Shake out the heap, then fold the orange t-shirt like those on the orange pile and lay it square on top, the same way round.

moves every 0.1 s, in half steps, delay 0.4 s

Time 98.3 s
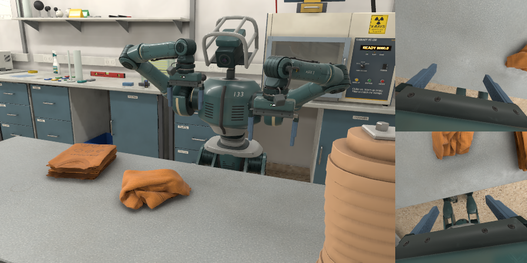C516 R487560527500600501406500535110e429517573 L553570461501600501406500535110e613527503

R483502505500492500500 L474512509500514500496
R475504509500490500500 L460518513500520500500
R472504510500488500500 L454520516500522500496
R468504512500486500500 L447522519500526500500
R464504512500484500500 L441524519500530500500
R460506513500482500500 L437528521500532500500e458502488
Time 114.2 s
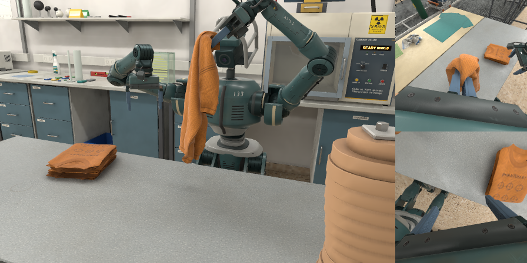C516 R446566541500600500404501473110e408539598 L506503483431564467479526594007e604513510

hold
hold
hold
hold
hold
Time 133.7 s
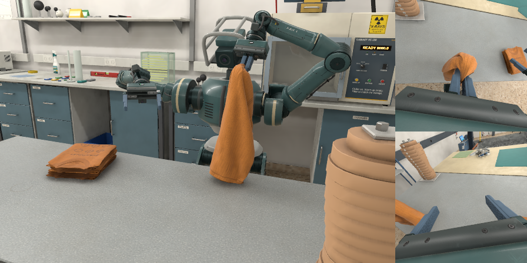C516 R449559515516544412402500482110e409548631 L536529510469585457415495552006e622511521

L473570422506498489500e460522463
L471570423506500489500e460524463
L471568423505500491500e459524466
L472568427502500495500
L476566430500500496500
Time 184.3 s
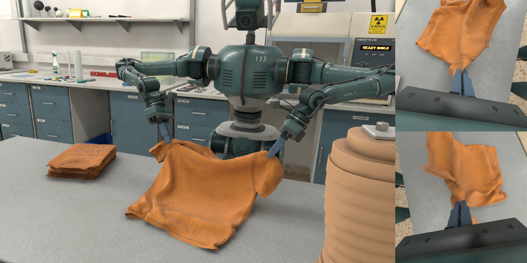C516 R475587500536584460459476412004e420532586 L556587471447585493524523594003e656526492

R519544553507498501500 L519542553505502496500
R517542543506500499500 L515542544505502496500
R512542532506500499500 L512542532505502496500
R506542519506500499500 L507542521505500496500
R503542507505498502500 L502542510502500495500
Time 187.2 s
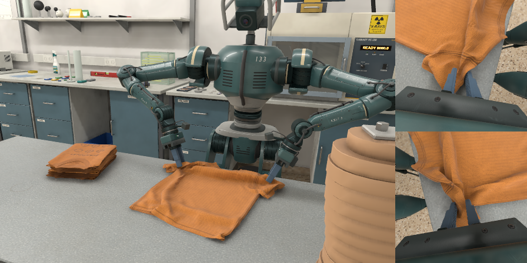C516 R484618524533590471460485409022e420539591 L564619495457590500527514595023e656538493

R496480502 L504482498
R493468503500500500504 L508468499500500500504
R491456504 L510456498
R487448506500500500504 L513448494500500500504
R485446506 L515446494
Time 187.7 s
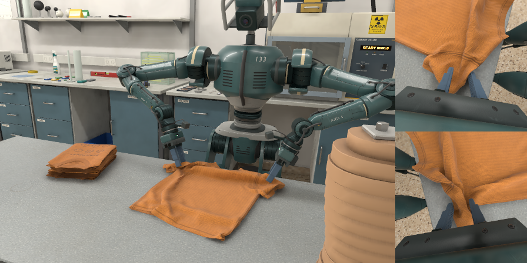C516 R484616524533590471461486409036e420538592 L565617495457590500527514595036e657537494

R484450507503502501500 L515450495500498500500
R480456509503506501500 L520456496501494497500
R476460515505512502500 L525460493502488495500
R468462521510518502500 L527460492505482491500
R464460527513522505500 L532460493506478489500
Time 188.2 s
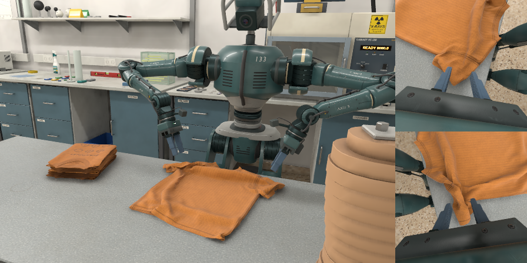C516 R481605525533590471460486409044e420534598 L568605494457590500527514595044e662532498

R462462528513526505500 L536460493508474488500
R461464530516528506500 L538462492509472485500
R462466532516530506500 L536466493509470485500
R463468531516528506500 L534468494507470486500
R466472528515526504500 L533472495507472486500
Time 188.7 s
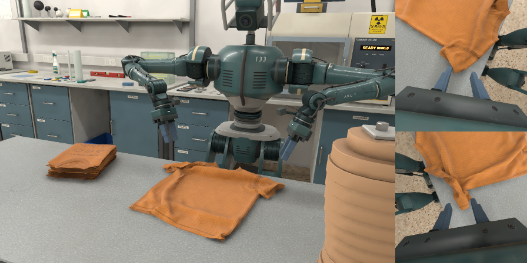C516 R472593531525593474446492417044e422528610 L576593492464593497511508599044e668528505

R471476524512524503500 L526476495506478489500
R478482519511518504500 L520482496505482491500
R486488513506512504500 L514488498504488494500
hold
hold
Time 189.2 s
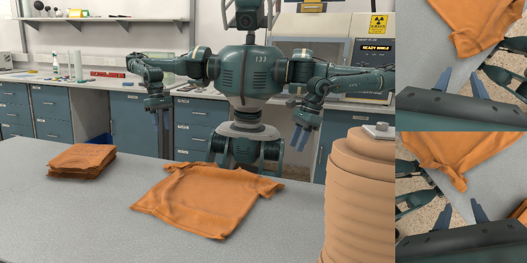C516 R463585538516597482428499430044e424526616 L584585491476597495488502599044e670526508

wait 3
R499500498
hold
R499502498
hold
hold
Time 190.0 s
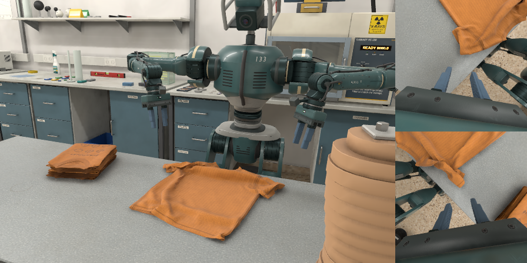C516 R461583540513598484423499436044e425526618 L586583490480598496482500598044e671525509

hold
B500497502
B499491505
B499485510
R498500501 B499480513
B499475517
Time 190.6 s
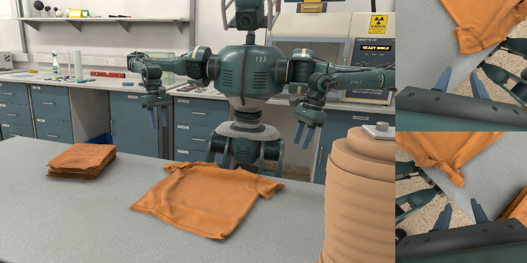C516 R461584540513598484423499436044e425526618 L586583490480598496482500598044e671525508

B499470519
B499467522
B499464523
B498463524
B498463524
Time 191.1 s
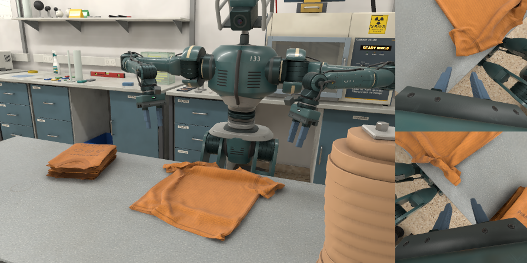C516 R455583540513598485426499433044e416526616 L582583494480598495478500598044e666525516

B499464524
B499466523
B499468521
B499472519
B499476516
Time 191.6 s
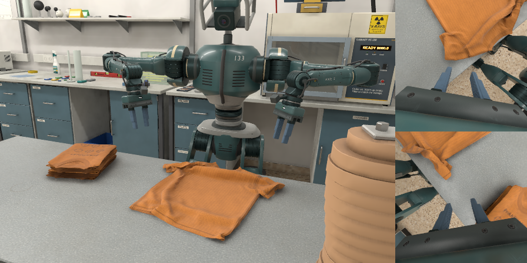C516 R441584538515598486432500427044e396526611 L572583504480598493470500595044e653525532

B499482512
B499488508
B500494504
hold
hold
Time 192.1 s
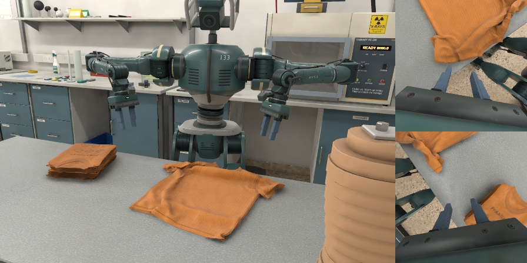C516 R430584535516598487437500422044e380526605 L562583511481598492463500593044e642525545

hold
hold
hold
R503504488500506500500 L487504501500504500500
R508506473501514497500 L473506503499508498500
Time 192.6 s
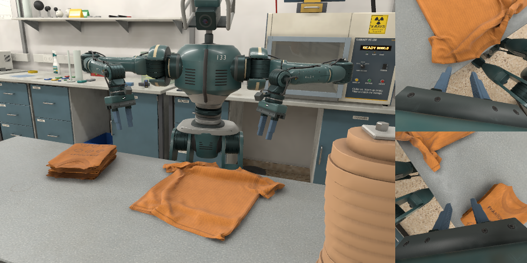C516 R428584535516598487438500421044e376526603 L561583512481598492462500592044e639525548

R514510461501520497500 L460508504501512497500
R513512455500522496500 L452510506501514497500
R515514450500526496500 L446512506499514498500
R516514443500528496500 L440514507499516498497
R520516437502530495500 L435514506501518497497
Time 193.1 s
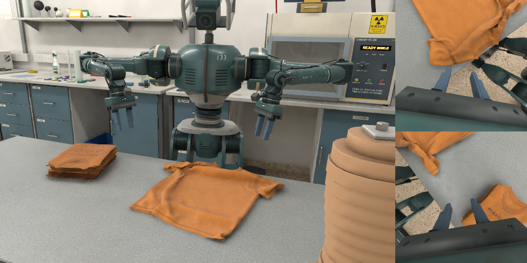C516 R429584531516598486433501425044e376526600 L557584513482598492465501594044e638525544

R521516432502534495500 L432516508501520497500e435496421
R522516429500536496500 L429516507501522497500
R522518429500536496500 L425516509501522497500
R523520427501536493500 L423516508501522497500
R522520425501538493500 L423516508499522498500
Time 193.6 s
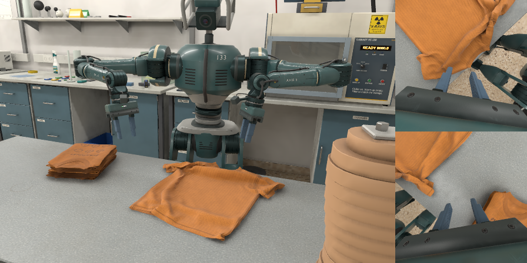C516 R433588516516597484417504444044e375529584 L542587514483598495479501598041e627525526

R524518424499538494500e525512432 L423516509499522498500
R524516424500538496500e528510433 L423516509500522496500
R523516427500536496500e531510436 L425516509500522496500
R520518430501536493500 L427516508501522497500
R519518433499534494500 L431516506499520498500
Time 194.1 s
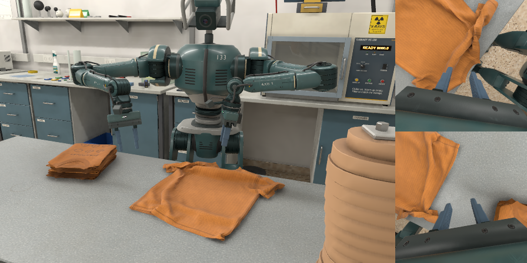C516 R439594497514597480404509475044e380534565 L522592516486599499500501600041e606526508

R520516435500534496500 L433514507499518498500e421502484
R520514441500530496500 L438514508499518498500e430506489
R516514447500528496500 L443512505499516498497e434506494
R514512452500524496500 L450512505499514498500
R512510458501520497500 L458510503499512498500
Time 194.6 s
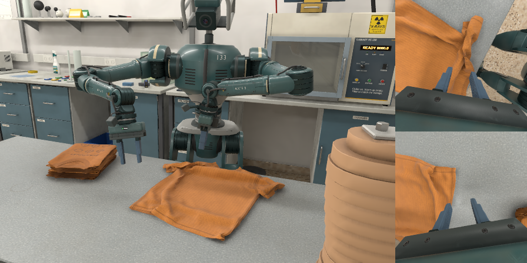C516 R444598478512596476401514507044e388538549 L503596518489599501519501598041e582529499

R509506466499516498500 L467506504502510499500
R508506474499514498500 L475504502502508499500
L486502502
hold
hold
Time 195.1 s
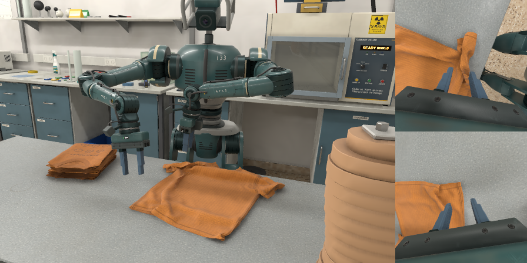C516 R448602465509596475406517530044e396541538 L489599519492600502532500595038e565530497

R500500500
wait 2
R502512495499502503497 L501510502
R505522491500502504500 L502520504
R506534489499504507500 L501528506
R507538486500506509495 L501532508498500501500
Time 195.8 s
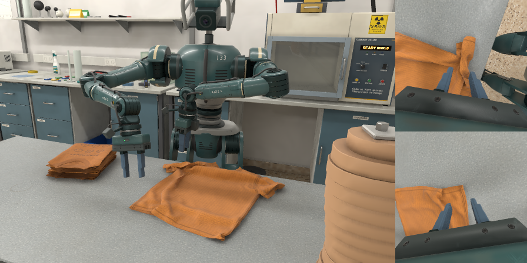C516 R449602463509596475408517534044e399541536 L487600520492600503534500594038e562531497

R507542486500506509500 L501536508
R509542485499504507500 L501536508500500500497
R507542491499504507500 L501536506500500500497
R504536494e518510490 L500534504
R502530495e511506495 L499530503
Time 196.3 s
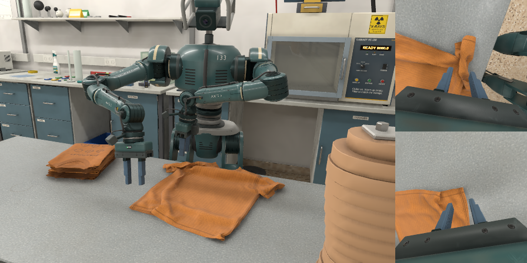C516 R450609461503596474408513537036e402544533 L487605521492600503534500594038e561534497

R501526497498500501497 L500528500
R500526500 L500528500
R500522500 L500526500
R500516500 L500522500
R500512500 L500518500
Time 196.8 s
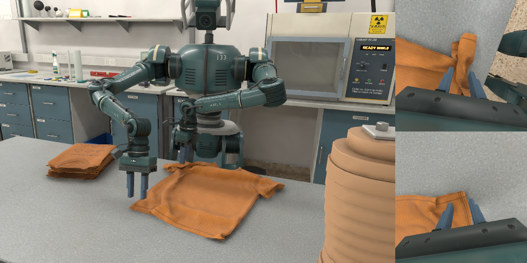C516 R451618458498596473408509539036e408548530 L487614522492600502534501594035e560539498

R500508500
hold
hold
hold
hold
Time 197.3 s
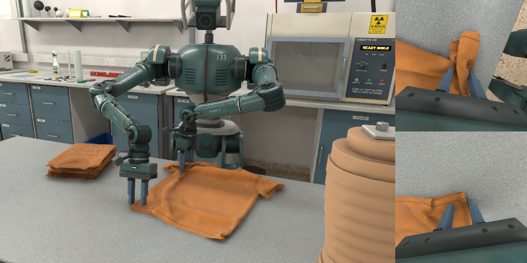C516 R451623458498596473408509539034e409550530 L487620522492600502534501594035e560543499

L501500497
hold
hold
hold
R500506500500500500495 L499500498500500500495
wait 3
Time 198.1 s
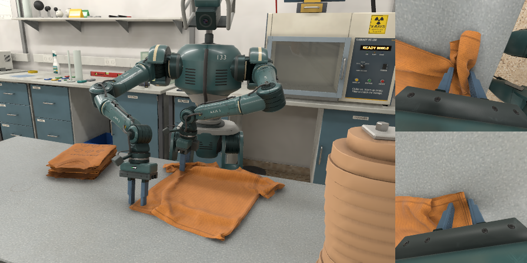C516 R451623458497596473408508539033e409550530 L487620522492600502534501594035e560543499

R504506498501500497494 L500500500501500502494
L497500499
hold
hold
L500502500
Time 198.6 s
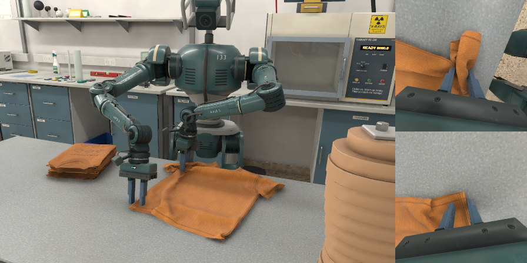C516 R451623459496596473408507539025e409550530 L487620522492600502534501594026e560543499

R505504498498498496494 L500502500500500500494
hold
R503504501499500498497 L499500498
hold
R502504499500500500497 L499500498500500500494
L498500501
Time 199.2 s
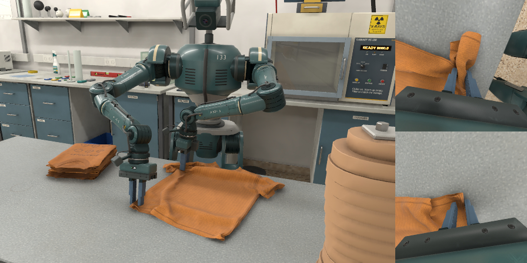C516 R451623458497596474408508539018e409550530 L487621522491600503534501594018e560543499

R500504500500500500497
hold
R499506503500500500503 L499500498
hold
hold
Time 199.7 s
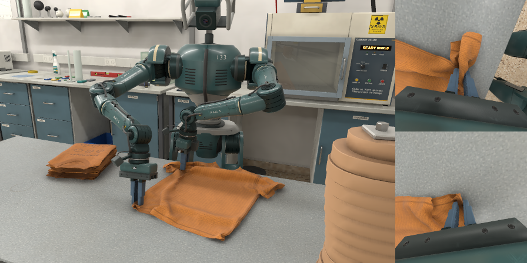C516 R451623458498596473408509539012e409550530 L487620522491600502534501594012e560543499

R500500500500500500500
hold
hold
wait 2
R499502498500500500497 L500500500500500500497
R500502500500500500492 L499500503500500500495
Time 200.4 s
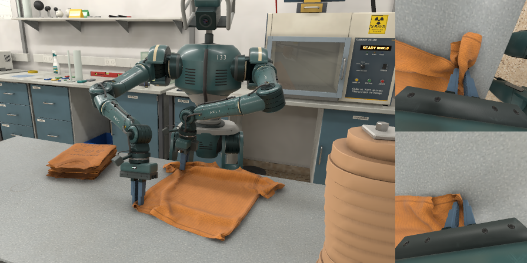C516 R452623458498596472408510539011e409550531 L487620522491600502534501594012e560543499

L497498503
R498502501
R498502501500500500503
R498502501500500500495
L499500503
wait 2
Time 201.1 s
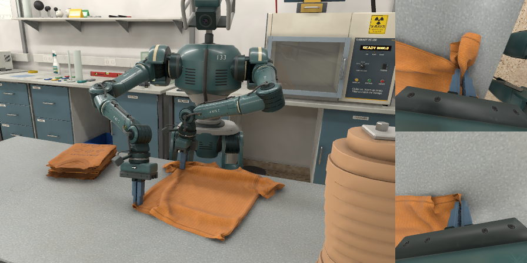C516 R452623458498596472408510539004e409550531 L486620522491600502534501594006e559543499

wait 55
L498500501
hold
hold
hold
hold
R497500497 L501496502496500502500
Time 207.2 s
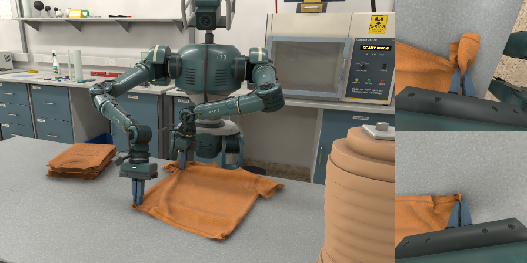C516 R452623458498596472408510539003e408550531 L486620523491600502534501594006e559543499

R496498495497498499500 L501492506495500502500
R494494496496498495500 L500488509491500504500
R492492497495498493500 L499484512488500503500
R491490495493496494500 L499482512486500504500
R493490494493496494500 L499482512486500504500
R493490494493498494500 L500484511487500506500
R493492494495498493500 L500484511489500505500
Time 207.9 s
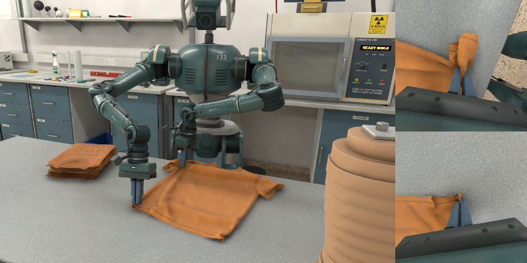C516 R451623458500596471408511538003e407550532 L486619524489599499534505594006e559543499

R493494494496498495500 L500486511491500504500
R494496496497498497500 L500490509494500501500
R497498499497498499500 L500496504496500500500
hold
hold
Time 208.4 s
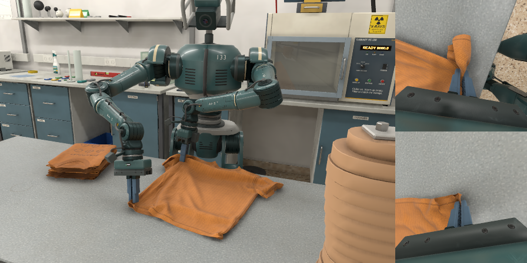C516 R449620457506594466408518535003e404550534 L486614527485598487534518593006e557540499

hold
R499500498
L501502502502500499500
L501510502504500498500
L501518502505500498500
L499526503507502497500
L499526503508502499500
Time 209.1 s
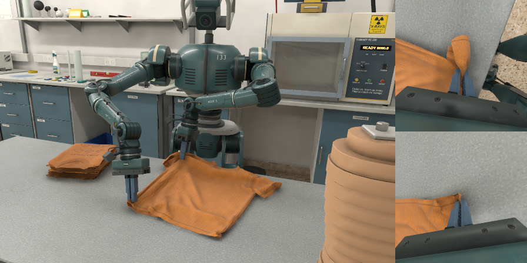C516 R448620456507593465408520534003e403550535 L486613528485597483533521592006e556539499

L499522503508500499500
L501516502505500498503
hold
L500502500500500500507
hold
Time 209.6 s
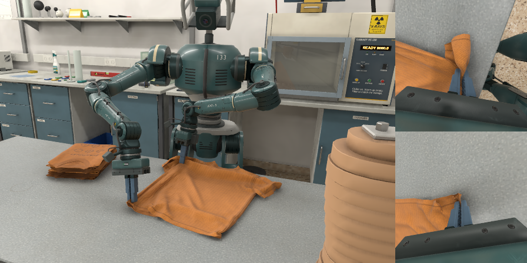C516 R448620456507593465408520534003e403550535 L485618528486598488535516592006e556542499

L500500500
R498500496
R497502493498500501500
R496502486
R495502483496500500500
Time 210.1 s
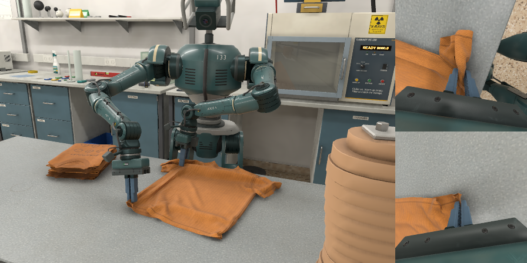C516 R448620456507593464408520534003e403550535 L485620528487599490534514593016e556544499

R494500481
R493502484496502500500
R495502485
R495502489
R498500495
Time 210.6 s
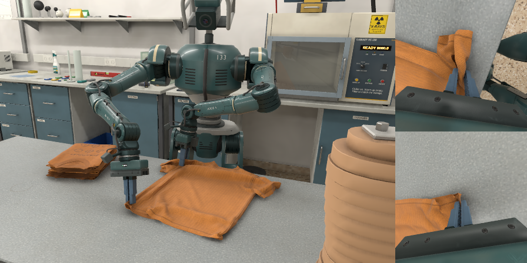C516 R447620453507593463408520533003e404550535 L485620528487599490534514593016e556544499

hold
hold
hold
hold
L500500500500500500495
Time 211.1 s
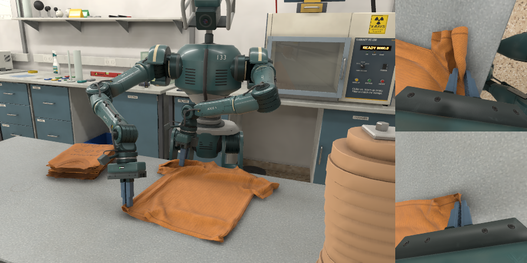C516 R446621450507592461408521534003e405551534 L485620528487599490534514593016e556544499

hold
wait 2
L500500500500500500497
L500500500500500500497
L500500500500500500497
hold
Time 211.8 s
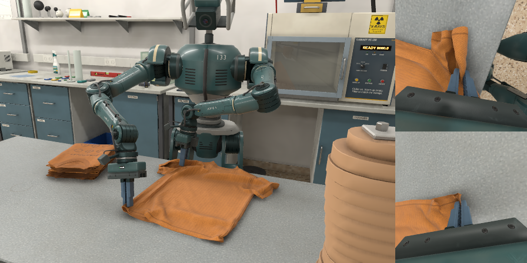C516 R446620450507592461408521534003e405551534 L485620528487599490534514593011e556544499

hold
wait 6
L499498503498498501500
L499496507496498502500
L499494513492498501500
L498492516490496502500
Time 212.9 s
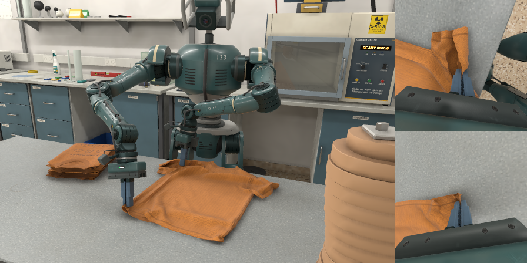C516 R446620450507592461408521534003e405551534 L485620528487599490534514593003e556544499

L498492516488496503500
L498496516489496505500e480500504
L501502517491494504500e480502504
L498504516490494502500
L500510515492494501500
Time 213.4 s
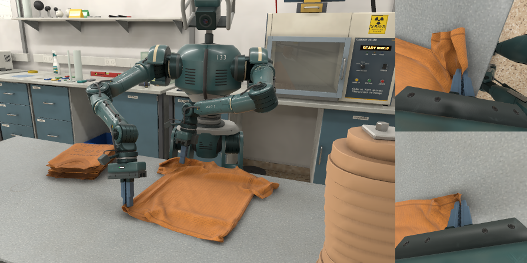C516 R446620450507592461408521534003e405551534 L485618531486598484532520593003e554544500

L500512515493494503500
L499510513493496503500
L500506511495498502500
L501504506
hold
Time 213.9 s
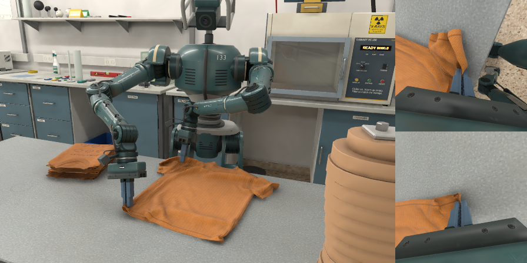C516 R446620450507592461408521534003e405551534 L485619535484595475527529592003e548545501

hold
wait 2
R496500495 L496500495
R493500490 L491502489
R490500487 L488502483
R490500487 L488502483
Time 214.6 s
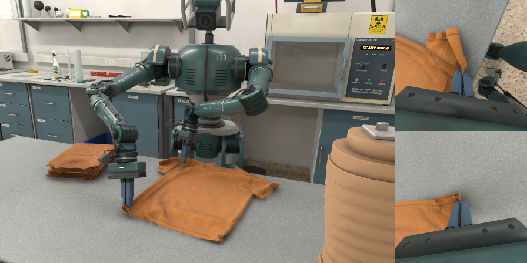C516 R446620450507592461408521534003e405551534 L485621537483594471525532591003e546548502

R491500489 L489500485
R492500492 L492500491500500500510
R496500495498500501500 L496500495500500500507
hold
R500500500 L500500500
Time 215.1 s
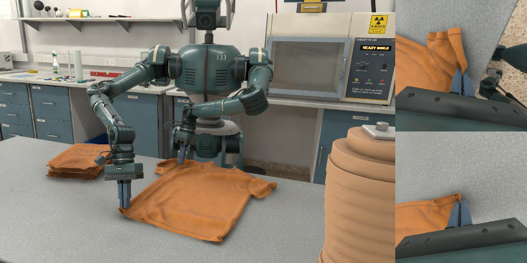C516 R444621448507592461408521534003e406551533 L483621534483594472525532591003e546547502

L501500502500500500509
hold
L502500504500500500516
L502498504
L501496502
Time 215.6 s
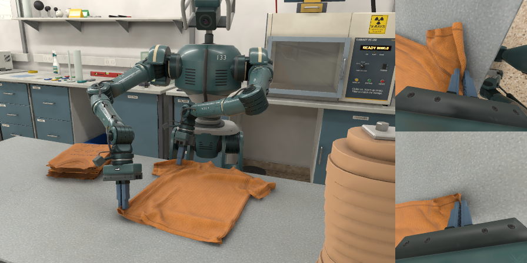C516 R443620447506592461408521534003e406551533 L482621533483594472525532591009e546547502

L500486500502496499500
L501476502504494498503
L503464501507492497500
L503456501511488495500
L501456502513486494500
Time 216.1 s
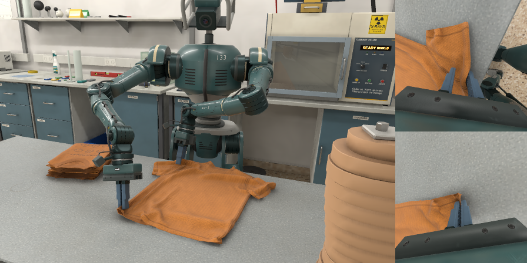C516 R443620447506592461408521534003e406551533 L482620533483594472525532592028e546547502

L502464504513484494500
L500476500510482498500
L497484499506478499503
L495488498506474499500
L492490497506472499500
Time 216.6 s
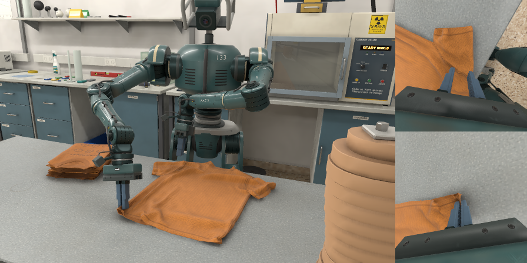C516 R443620447506592461408521534003e406551533 L482610534489597479516523596031e547543501

L488492497507470501500e491502504
L486492497507468501500
L483492496509468500500
L484494494508466499500
L482492493508466499500
